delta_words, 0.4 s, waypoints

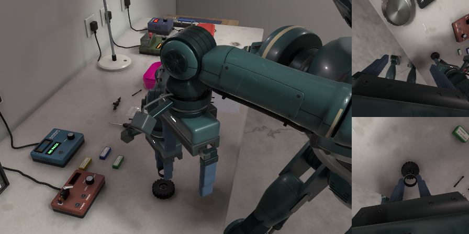R -33 604 608, 0 100 0, -48 0 88, 33. L 16 396 410, 0 100 0, -48 0 88, 110. Camera 684, 0 58 81, 100 1 0

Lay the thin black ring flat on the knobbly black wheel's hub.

R left 2 down 26 near 1 tipaway 0 close 3 L right 0
